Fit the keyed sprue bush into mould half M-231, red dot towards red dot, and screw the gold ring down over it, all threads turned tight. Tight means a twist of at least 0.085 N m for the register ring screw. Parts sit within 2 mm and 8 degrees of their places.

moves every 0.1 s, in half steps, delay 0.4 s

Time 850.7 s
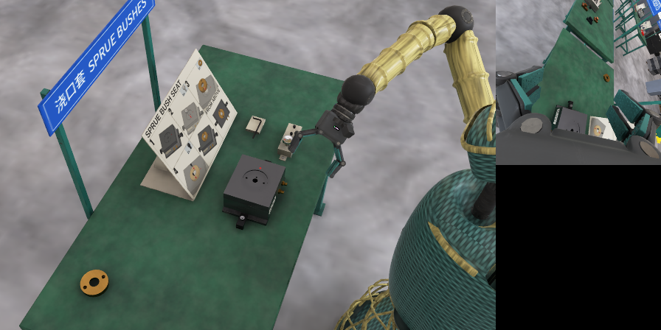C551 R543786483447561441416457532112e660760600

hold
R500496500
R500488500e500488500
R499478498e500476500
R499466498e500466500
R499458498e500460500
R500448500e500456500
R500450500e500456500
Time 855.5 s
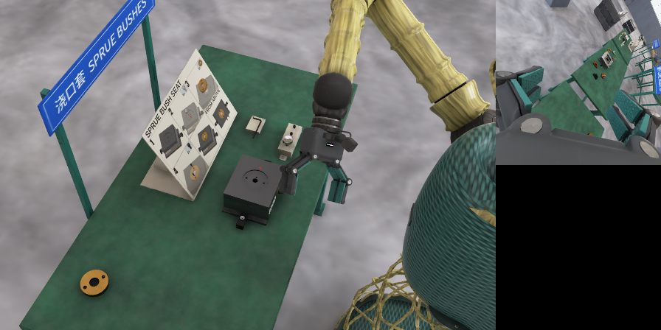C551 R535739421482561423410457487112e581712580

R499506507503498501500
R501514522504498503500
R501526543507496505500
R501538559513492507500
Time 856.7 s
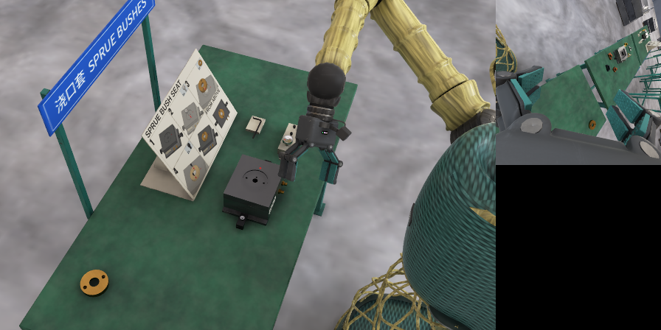C551 R535757449484573434418453468112e591727597

R501556587519486505500
R501556587519486505500
R500558590521486504500
R500558590521486504500
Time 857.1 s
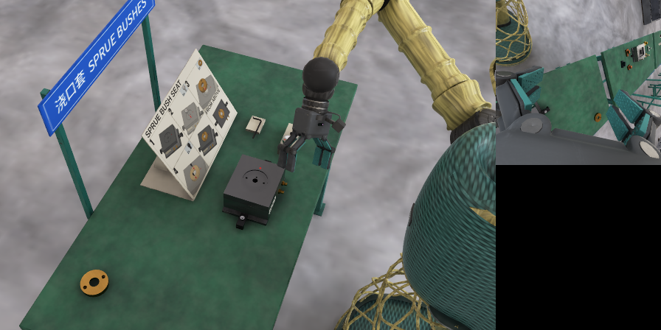C551 R536770468487581443424455453112e601736606

R502558589521484504500
R502558589521484504500
R500556590520484503500
R499556588520484503500
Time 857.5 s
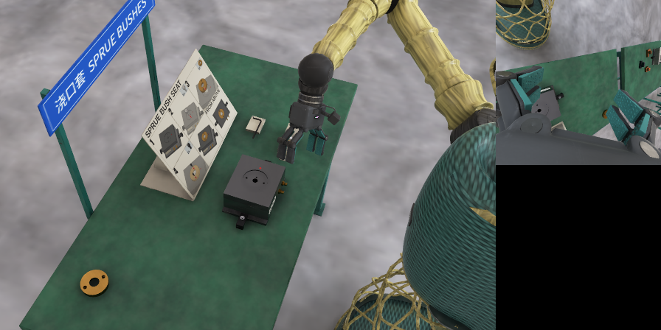C551 R536782488489588453432459439112e611743612

R499556588520484503500
R500558590519484501500
R500556590519484501500e535528513
R500556590521484500500e533530514
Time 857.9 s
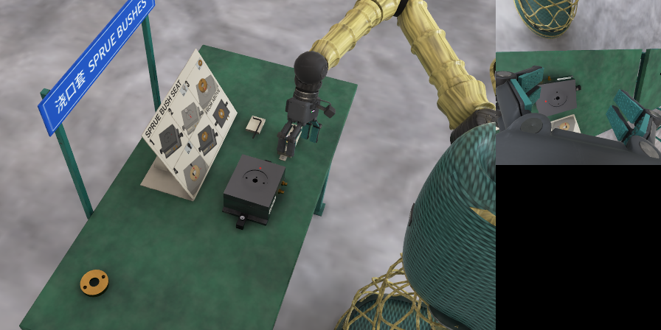C551 R537795507492593464442467426112e621749617

R499558588521484500500
R499558588519484501500
R502556589519482501500
R503556590520482498500
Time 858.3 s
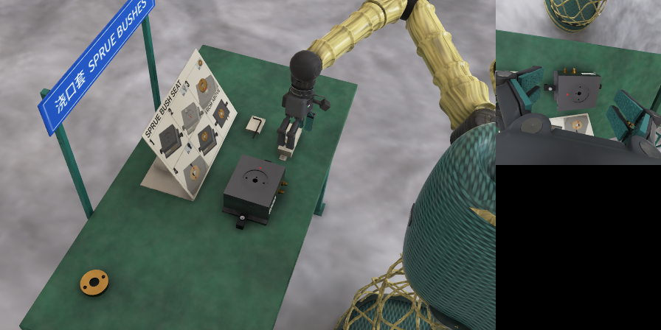C551 R537808527495597476452477416112e629755620

R499556588520484498500
R498556586518484499500
R499556572515486498500
R501554555512490498500
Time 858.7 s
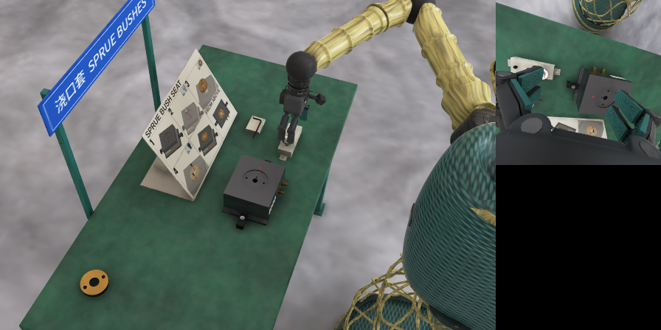C551 R538820547498599488464488408112e637759622

R499544531509494500500
R497530511e501518502
R498514501e501514502
Re500500500
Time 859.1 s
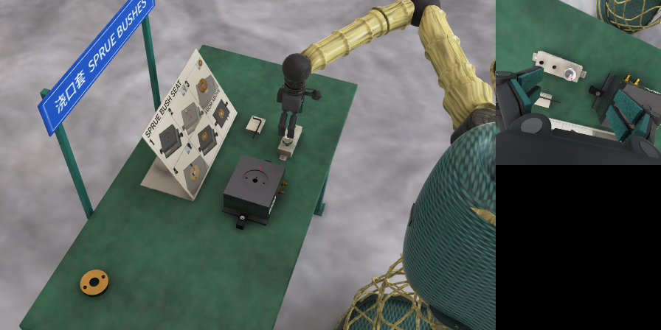C551 R538833562501600498473498404112e641762623

hold
hold
hold
hold
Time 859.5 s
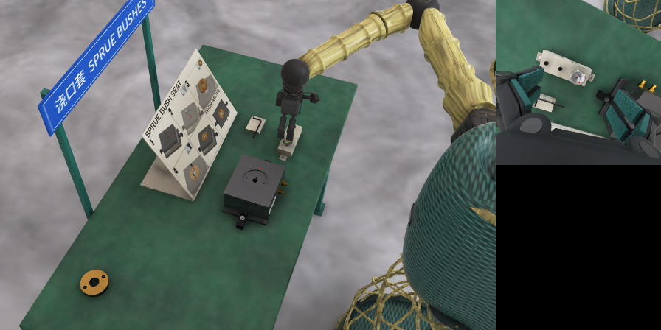C551 R538837564500600500474500403112e641764623

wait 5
R502510499500500500484
R502522499500500500460
R503540501500500500460
R501552502498500501460
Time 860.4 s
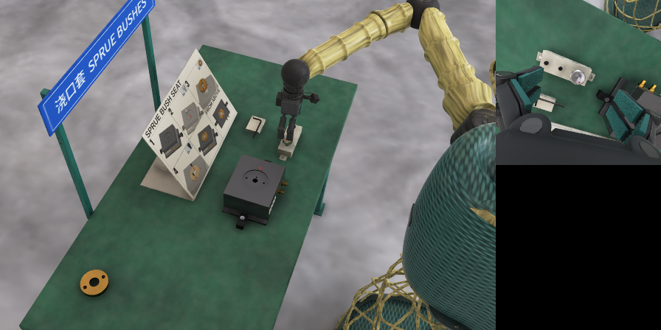C551 R537837564500600500474500403112e641764623

R501550502498500501468
R502540499
R501528497
R499516498
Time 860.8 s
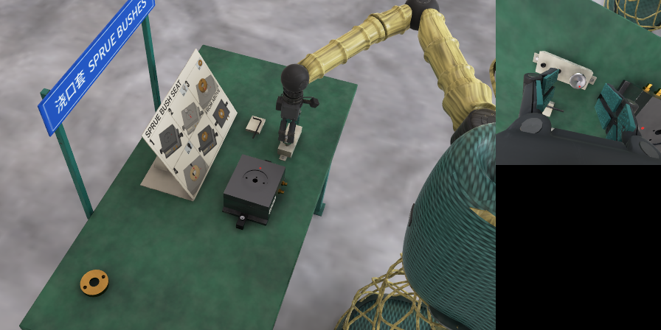C551 R538844564500600500474500403071e640765623

R500506500
hold
R502500499500500500460
R499500498500500500460
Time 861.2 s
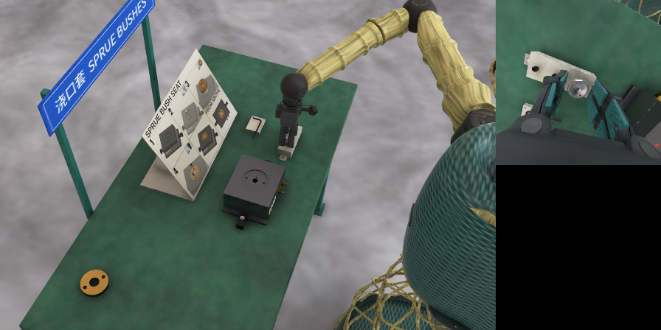C551 R538852564500600499474499403047e639768623

R499498498500500500460
R500498500500500500466
hold
hold
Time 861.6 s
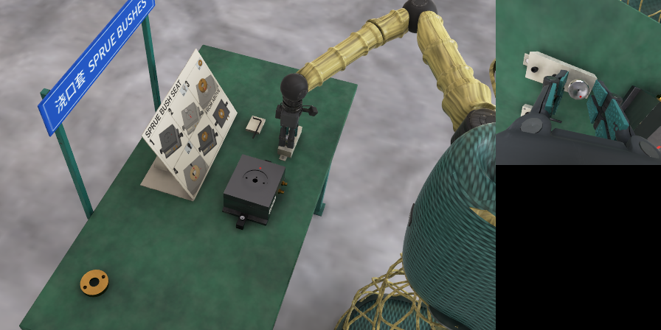C551 R538852564500600499474499403034e640768623

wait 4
R501498497
hold
R501496497
hold
R499498498
hold
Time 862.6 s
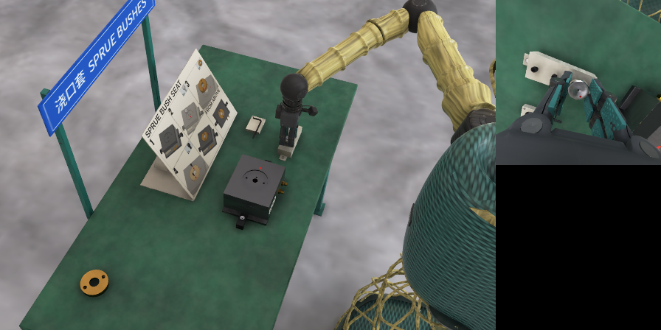C551 R538852564500600499474499403033e640768623

R499496498
R501486497
R502474499e504502500
R500460500
R499450498
R497432495502504499500
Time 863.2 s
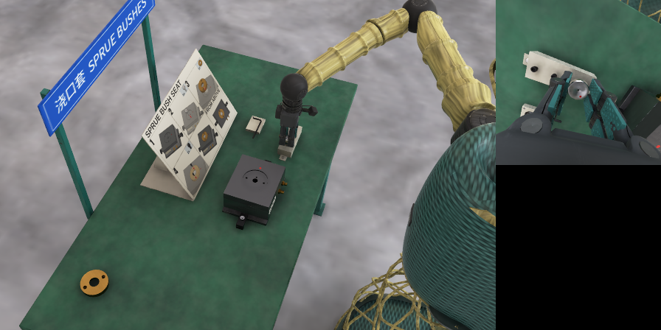C551 R538852564500600499474499403033e640768623

R496416489502514499500
R487410473500534500500
R479414459500556500500
R470440446500572500500e445474487
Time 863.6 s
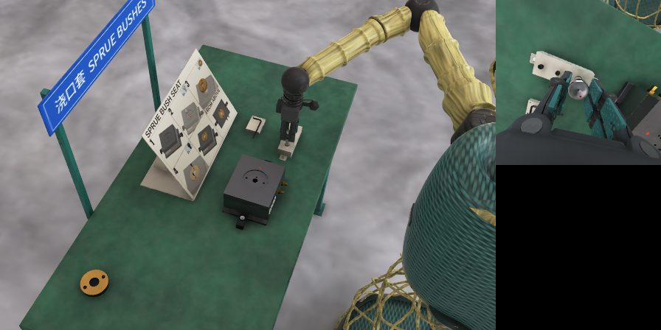C551 R538842564500600499474499403033e641765623

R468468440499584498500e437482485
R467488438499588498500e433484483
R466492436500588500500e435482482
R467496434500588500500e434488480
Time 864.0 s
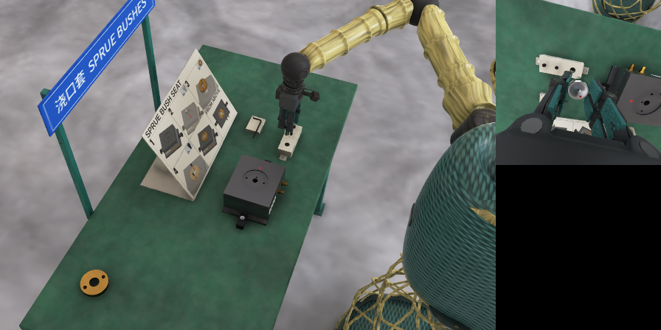C551 R536826559499600500451499413033e638760622

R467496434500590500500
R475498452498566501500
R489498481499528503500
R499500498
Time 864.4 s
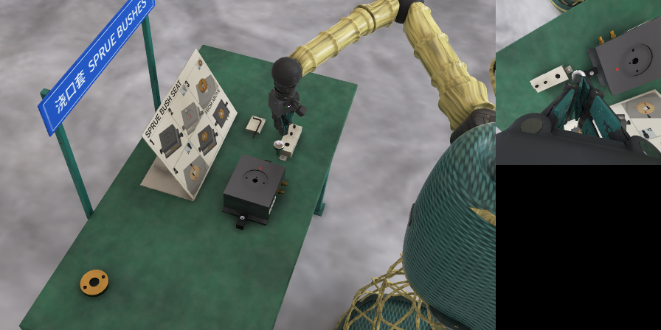C551 R528821546500600500408500460000e623756619

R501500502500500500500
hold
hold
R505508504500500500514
